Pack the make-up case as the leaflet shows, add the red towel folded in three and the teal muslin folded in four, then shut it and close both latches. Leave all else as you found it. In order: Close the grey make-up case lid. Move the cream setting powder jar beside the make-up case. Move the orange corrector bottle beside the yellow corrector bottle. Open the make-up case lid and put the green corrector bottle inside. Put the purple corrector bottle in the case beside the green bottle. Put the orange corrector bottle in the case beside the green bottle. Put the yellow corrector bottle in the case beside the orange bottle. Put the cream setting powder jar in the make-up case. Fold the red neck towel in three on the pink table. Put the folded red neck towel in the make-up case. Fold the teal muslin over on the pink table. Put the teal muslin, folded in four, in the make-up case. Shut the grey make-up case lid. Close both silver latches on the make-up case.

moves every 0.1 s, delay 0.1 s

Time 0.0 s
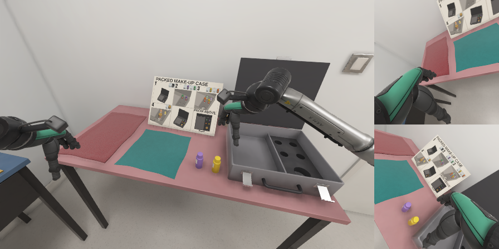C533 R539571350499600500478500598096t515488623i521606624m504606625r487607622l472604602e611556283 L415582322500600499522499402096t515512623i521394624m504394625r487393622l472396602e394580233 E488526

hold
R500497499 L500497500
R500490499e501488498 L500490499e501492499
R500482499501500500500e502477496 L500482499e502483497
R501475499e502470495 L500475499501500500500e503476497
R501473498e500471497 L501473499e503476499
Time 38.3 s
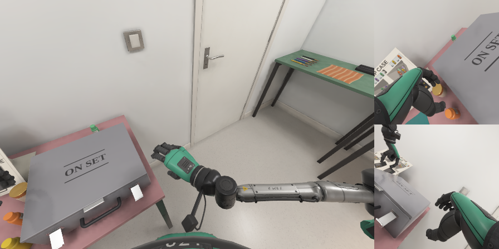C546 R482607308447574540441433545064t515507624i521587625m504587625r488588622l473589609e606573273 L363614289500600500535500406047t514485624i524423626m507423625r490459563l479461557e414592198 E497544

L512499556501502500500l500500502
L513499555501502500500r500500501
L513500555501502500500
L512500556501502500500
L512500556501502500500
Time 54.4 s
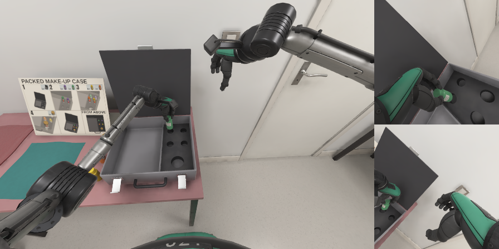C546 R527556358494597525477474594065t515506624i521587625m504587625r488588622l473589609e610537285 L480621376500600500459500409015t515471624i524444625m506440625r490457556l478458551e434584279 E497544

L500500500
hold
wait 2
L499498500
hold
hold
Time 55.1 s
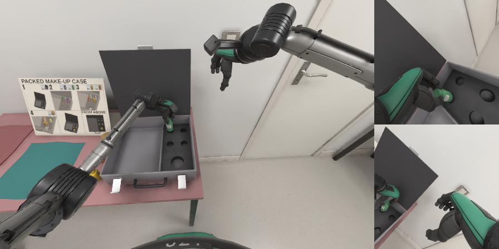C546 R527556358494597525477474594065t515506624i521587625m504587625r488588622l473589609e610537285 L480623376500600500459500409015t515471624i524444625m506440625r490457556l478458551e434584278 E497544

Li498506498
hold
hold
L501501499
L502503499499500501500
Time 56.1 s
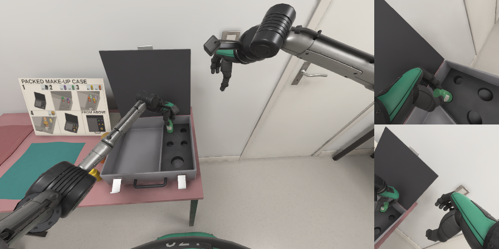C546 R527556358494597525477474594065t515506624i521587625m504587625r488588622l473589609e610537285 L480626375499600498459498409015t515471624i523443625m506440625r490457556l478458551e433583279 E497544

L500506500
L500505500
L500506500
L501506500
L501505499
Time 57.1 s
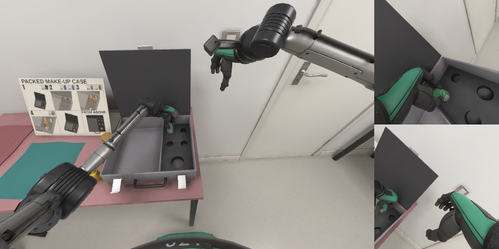C546 R527556358494597525477474594065t515506624i521587625m504587625r488588622l473589609e610537285 L481632376499600498459498409015t515471624i523443625m506440625r490457556l478458551e434584279 E497544

L500505500
L500499500
L500499499
hold
hold
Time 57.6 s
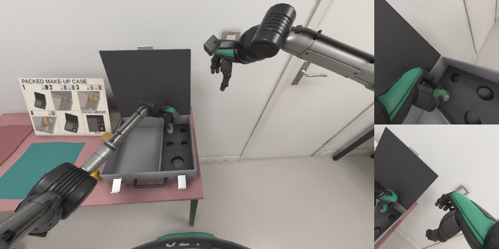C546 R527556358494597525477474594065t515506624i521587625m504587625r488588622l473589609e610537285 L481632376499600498459498409015t515471624i523443625m506440625r490457556l478458551e434584279 E497544

hold
hold
Lt500484495i499505498m500508497
Lt500492498i500503499m500504499
L500499500t500501500i500499500m500501500
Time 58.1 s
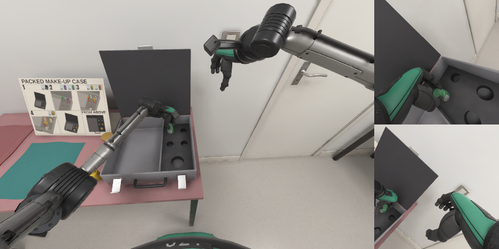C546 R527556358494597525477474594065t515506624i521587625m504587625r488588622l473589609e610537286 L481632376499600498459498409015t515471624i523443625m506440625r490457556l478458551e434584279 E497544

Lm500499500
Lt500502500i499498500m500498499
L500497500t500501500i500498500
L499492500t500503500i500497500m500497500
L499475499t500508500i500487500m500491500r500502503l500501501
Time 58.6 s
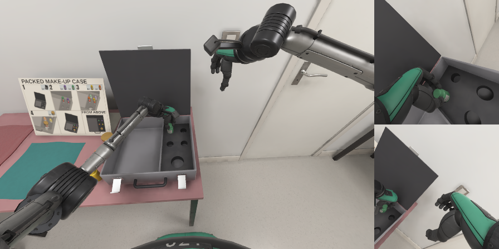C546 R527556358494597525477474594065t515506624i521587625m504587625r488588622l473589609e610537285 L481631376499600498459498409020t515474624i523440625m506437624r490457556l478458551e434584279 E497544

L496459497500499500500t500512500i500484500m500486501r500502506l500502505
L483459489500496500500t500508500i501486500r500502506l500501504
L468471479500492500500t500503500r500500503l501501506
L459487473500490500500r500500502
L455496471499488500500i500499500r500500502l501501504
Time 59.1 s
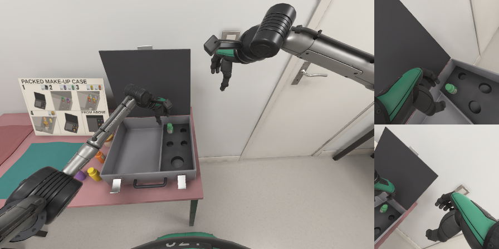C546 R527556358494597525477474594065t515506624i521587625m504587625r488588622l473589609e610537285 L472615370499600499466499406046t515484624i524423625m506423625r490460562l478460556e426584276 E497544

L454500470499488500500
L454500470499488500500r500500502
L454501470499488501500r500500502
L454501470500488501500
L454501470500488500500
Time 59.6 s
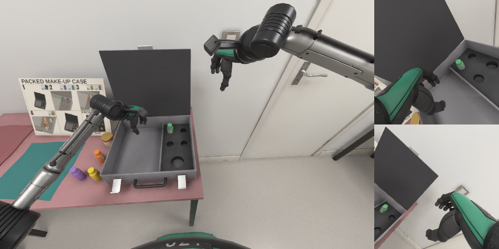C546 R527556358494597525477474594065t515506624i521587625m504587625r488588622l473589609e610537285 L448615354499600499488499401046t515484624i524423625m506423625r490460565l479461559e409587259 E497544

L454500470500488500500r500500501
L454500470499488500500
L454501470499488500500
L454501470499488500500e476483462
L455500470500488500500
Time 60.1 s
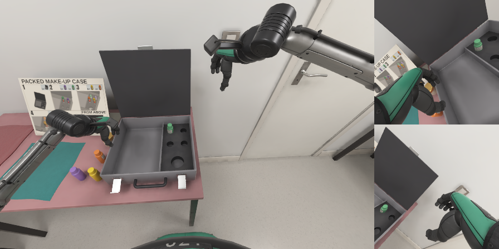C546 R527556358494597525477474594065t515506624i521587625m504587625r488588622l473589609e610537285 L424615338500600500510500400046t515484624i524423625m506423625r490460566l479461559e396584239 E497544

L455500471500488500500
L455500471500488500500
L454500471500489501500
L455502471499489501500
L460509474499489500500
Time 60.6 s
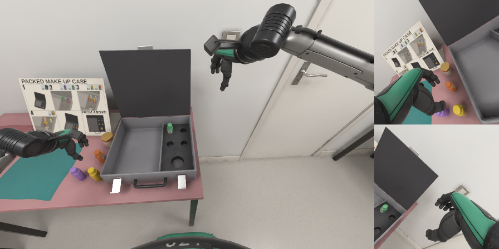C546 R527556358494597525477474594065t515506624i521587625m504587625r488588622l473589609e610537285 L400615322500600500531501405046t515484624i524423625m506423625r490460566l479461559e388575218 E497544

L467518479500491500500
L479528487500494501500
L491531495
L498521499
hold
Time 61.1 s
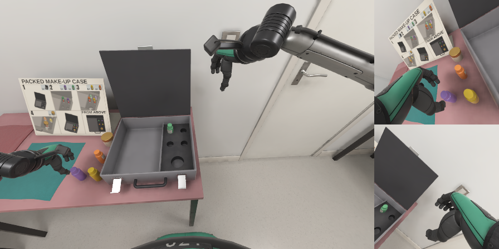C546 R527556358494597525477474594065t515506624i521587625m504587625r488588622l473589609e610537286 L388626315500600500541500409046t515484624i524423625m506423625r490460566l479461559e393578207 E497544

hold
hold
hold
L500507500t500497500i500503500m500503500
L501514500500500499500t500495500i500505500m500505500
L501517500t500495500i500505500m500505500
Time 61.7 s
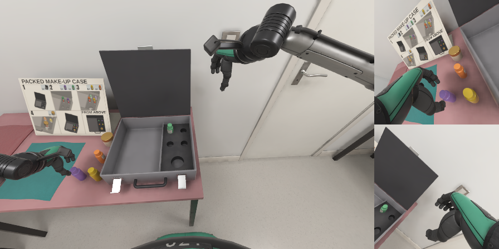C546 R527556358494597525477474594065t515506624i521587625m504587625r488588622l473589609e610537286 L388628315499600500541500409045t515483624i524423625m506423625r490460566l479461559e393578207 E497544

L501516500t500495500i500505500m500505500
L500510500t500496500i500505500m500505500
Lt500496500i500505500m500505500
L500500500t500496500i500505500m500505500
Lt500496500i500505500m500505500
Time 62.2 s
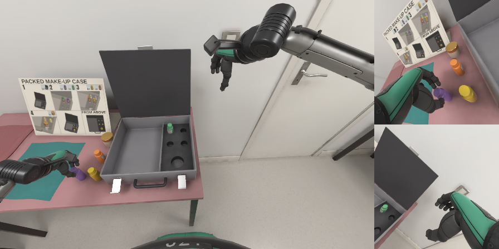C546 R527556358494597525477474594065t515506624i521587625m504587625r488588622l473589609e610537286 L389634315500600500541500409030t515476624i524432625m506432625r490460566l479461559e395580207 E497544

Lt500496500i500505500m500505500
Lt500495500i500505500m500505500
Lt500495500i500506500m500505500
Lt499500500i500506500m500500499
Lt500500499i500506499
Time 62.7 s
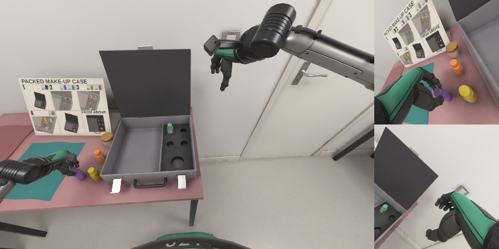C546 R527556358494597525477474594065t515506624i521587625m504587625r488588622l473589609e610537285 L389634315500600500541500409018t515472625i524439626m506438626r490460566l479461559e395580207 E497544

Lt500492498i499503499m500504498r500500499
Lt502484496i499504498m500508498r500500497l501500498
Lt502486497i499502499m500506499
Lt502486497i499504498m500506498r500500497l501500497
Lt501486496i499506498m500507497r500500497l501500497
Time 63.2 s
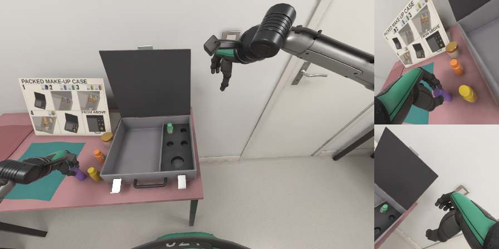C546 R527556358494597525477474594065t515506624i521587625m504587625r488588622l473589609e610537286 L389634315500600500541500409016t515471624i524441626m506438625r490460564l479461558e395580207 E497544

hold
L500499500m500508497r500500497l500500498
L500494500t500486496r500499497l500500498
L501486500l500500498
L501469500t500485496r500499497l500499498
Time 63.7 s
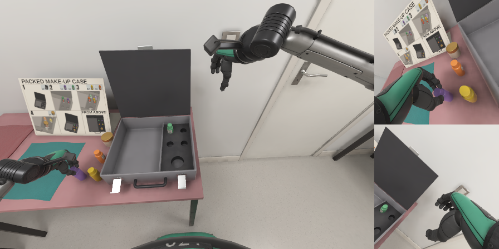C546 R527556358494597525477474594065t515506624i521587625m504587625r488588622l473589609e610537285 L389633315500600500541500409016t516470624i524441625m506438626r490460559l479461554e395580207 E497544

L500453499i498507498
L501444499t501484495m499509496r500499498l500499499e487485504
L504445502500501500500t501482495i498508497m499510496l500499499e486485508
L517458509499504500500r500499499l500499499
L531472518499507500500r499499499l500499499
